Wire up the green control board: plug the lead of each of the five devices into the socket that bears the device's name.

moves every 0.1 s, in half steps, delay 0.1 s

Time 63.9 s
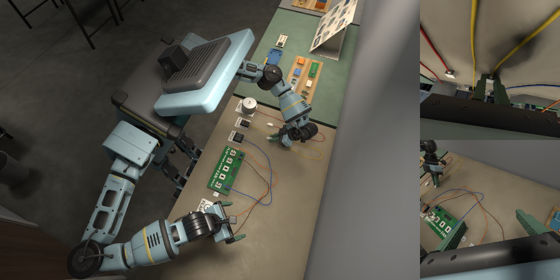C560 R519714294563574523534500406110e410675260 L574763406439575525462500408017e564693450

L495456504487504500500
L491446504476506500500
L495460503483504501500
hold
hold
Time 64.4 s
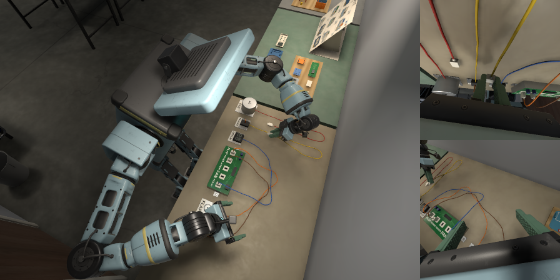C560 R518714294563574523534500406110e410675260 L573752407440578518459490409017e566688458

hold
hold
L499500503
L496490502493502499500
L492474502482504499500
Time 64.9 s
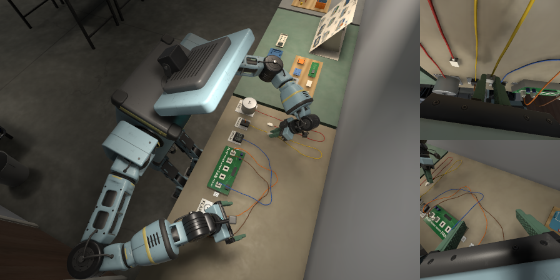C560 R519714294563574523534500406110e410675260 L573752407440577518459490409017e566688458

L486458504473506499500
L480452505467508500500e495476564
L475450503464510499500
L470450501464510499500
L468448497463512497500
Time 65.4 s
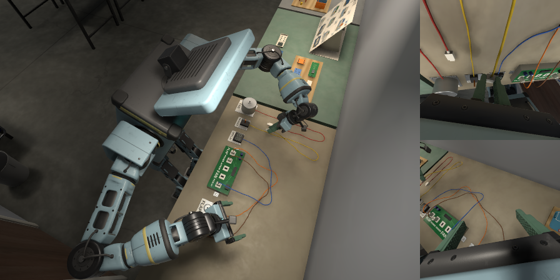C560 R519714294563574523534500406110e410676260 L568742407441581502453468418017e564684473

L464454494465512496500
L460456490467512495500
L456460485467514495500
L454464482466514494500
L452470478466514494500
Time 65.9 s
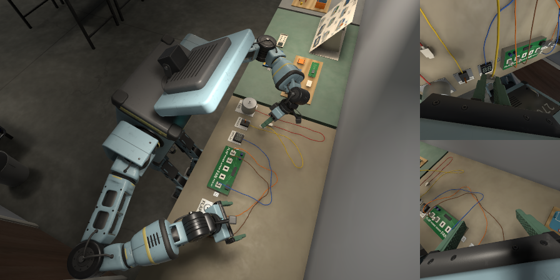C560 R519714294563574523534500406110e410675260 L557728405444581481441445441017e560681488

L452474472468516493500
L450478468469516490500
L450484464468516488500
L449490462468516488500
L450494459470516487500e499506498
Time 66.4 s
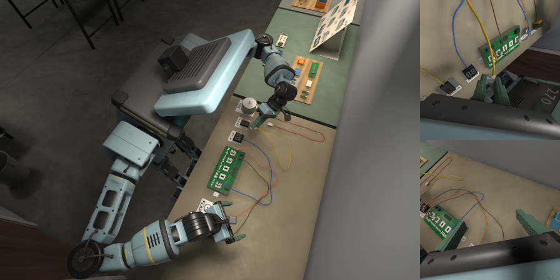C560 R519714294563574523534500406110e410675260 L545722397447578466430438466017e558683491

L454498458471516485500
L456504457471516485500
L457510456471516485500
L459514455472516482500
L461518454473516480500
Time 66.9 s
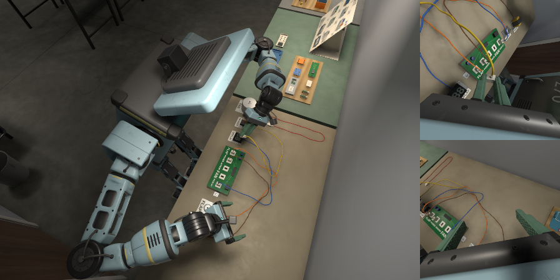C560 R519714294563574523534500406110e410675260 L531723384452573452417444498017e559688487

L461520454475516479500
L464522455475516479500
L467528458476516478500e507520468
L470532459476514476500
L473534460477514473500
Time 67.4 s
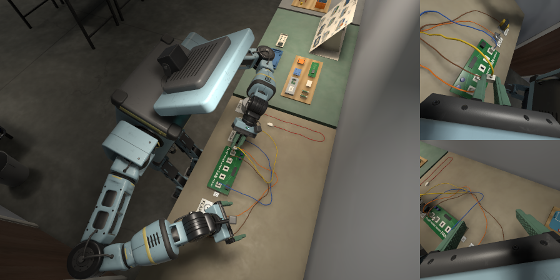C560 R519714294563574523534500406110e410675260 L521729373458570443410462521017e560693480

L475538461477514475500
L480538465479514474500
L482540471482512475500
L487536477484510479500
L491532485489506485500
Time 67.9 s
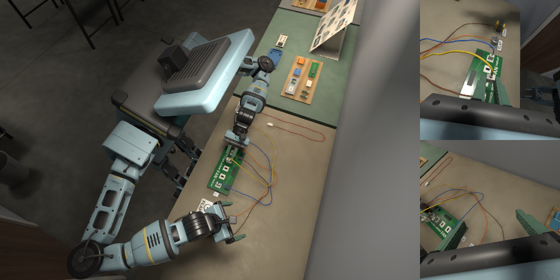C560 R519714294563574523534500406110e410675260 L514740363466567433408493539017e559704471

L496526491494504492500
L498524496498502496500
L500518500
L501512502
hold
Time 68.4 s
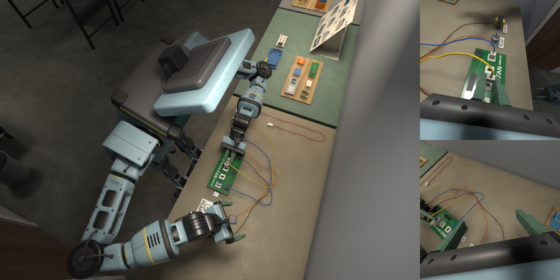C560 R519714294563574523534500406110e410675260 L513746361468566431409500542017e557708471

L500502500
hold
hold
hold
L502510499e500500500
L502522499e497504499
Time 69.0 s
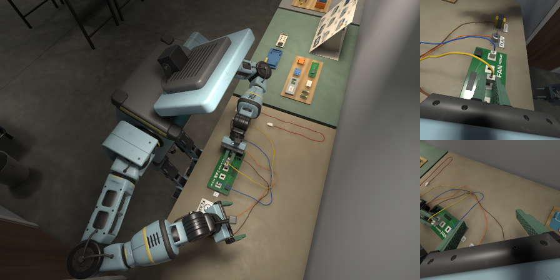C560 R519714294563574523534500406110e410675260 L513747361468566431409500542017e557708471

L500522500e496508500
L498518501e496508502
L500516500e496508502
L500514500e497506499
L500516500e497506499
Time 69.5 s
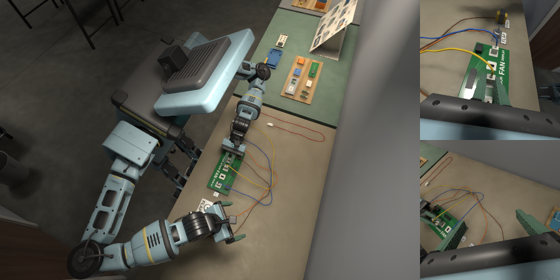C560 R519714294563574523534500406110e410675260 L514753361469566432409500542017e556709471

L499518498502500499500
L499526498504498498500
L499532498505498497500
L501528497
L502520499
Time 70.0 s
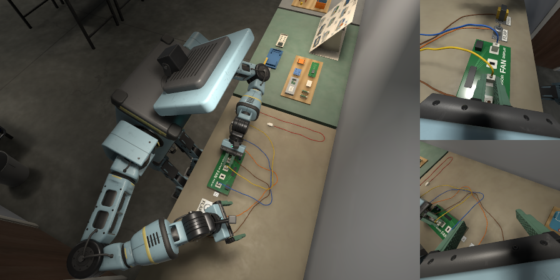C560 R518714294563574523534500406110e410675260 L513755361469567432409501542017e556711470

L502512499501500502500
L502504499499498503500
L502500499498498501500
L501496497
hold
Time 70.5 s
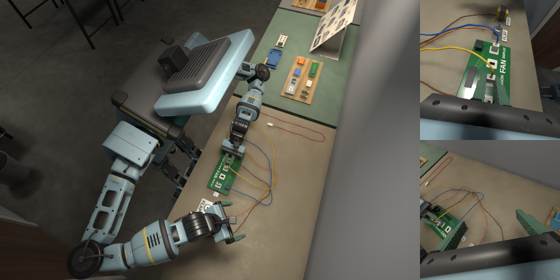C560 R518714294563574523534500406110e410675260 L513755361469566432409500542017e556711471

hold
hold
L502496499496500502523
hold
hold
hold
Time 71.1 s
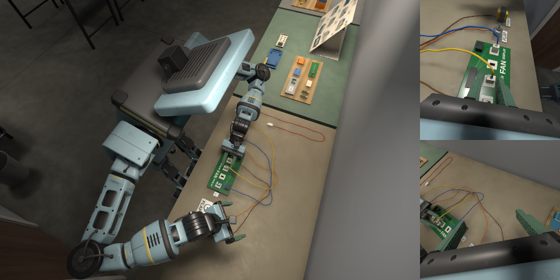C560 R519714294563574523534500406110e410675260 L514754361469566432409500542038e556710471

L502498504
L508484516
L514468531500498500500
L519462535508494503500
L520464535517488508500e511460519
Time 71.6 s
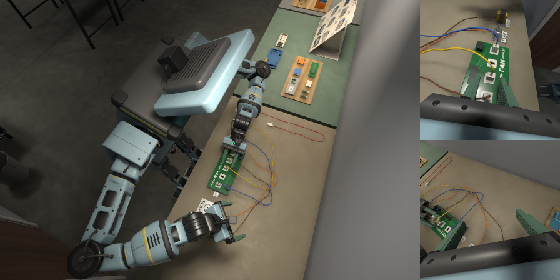C560 R519714294563574523534500406110e410675260 L515751364469566431409500541040e556708475

L526466532524484509500e513456514
L531468534527480510500e512458512
L534470535529480511500
L537474536529480511500
L541474536529480511500
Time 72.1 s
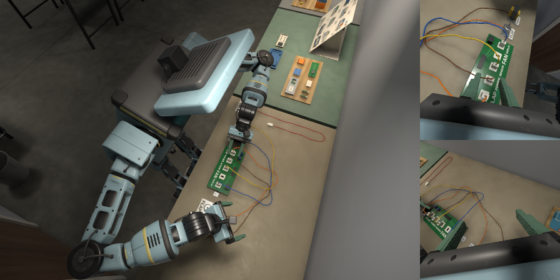C560 R519714294563574523534500406110e410675260 L524740375474578444404484522040e560695480

L540480539527478512500
L542482538527478512500
L542484538529480511500
L544486537529480511500
L544490537528480509500
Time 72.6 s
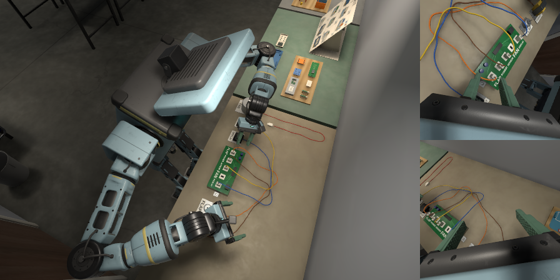C560 R519714294563574523534500406110e410675260 L534735384475588459404472499040e561688482

L545492539528480509500e503474505
L545494539527480512500e503472501
L545496539527480512500e503480501
L545498539529478511500
L545498539528478509500
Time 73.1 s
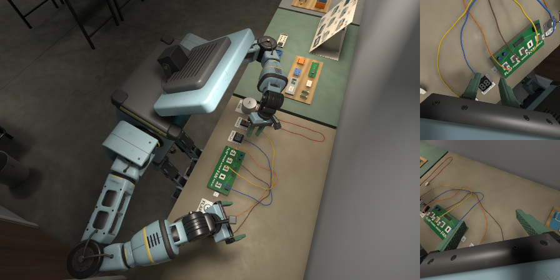C560 R519714294563574523534500406110e410675260 L547733395471593478410466472040e561681484

L545500539528480509500
L545504539529480511500
L545506539529480511500
L543508540529480511500
L545510539529478511500
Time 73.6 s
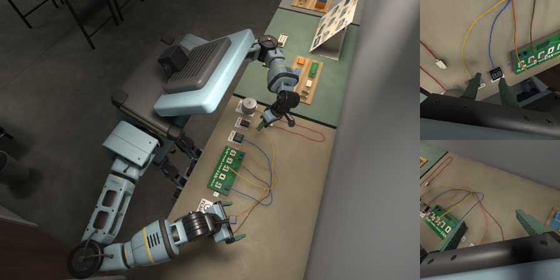C560 R519714294563574523534500406110e410675260 L560734407464593499423469444040e562679482

L545512539528478509500
L543516540528480509500
L542518538527480512500
L540522539527480512500
L539526537528480509500
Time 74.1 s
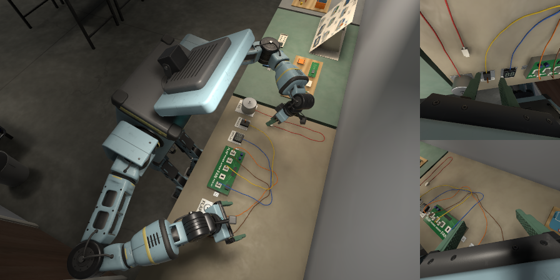C560 R519714294563574523534500406110e410675260 L571737416454588513438479424040e563680478

L538528535528480509500e507504468
L534532531527480510500e507500464
L528534527524482509500e508502461
L519534518520486506500e506510466
L510528508515490504500
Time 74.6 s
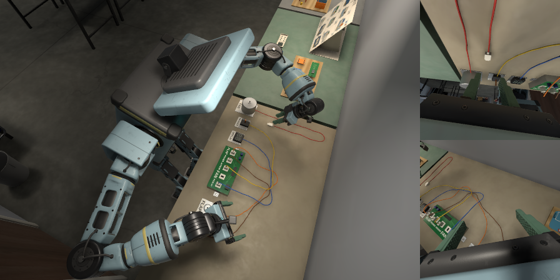C560 R519714294563574523534500406110e410675260 L580745425442578525455495411040e565681469

L503524503
L501518502
L500514500
L500508500
L500504500
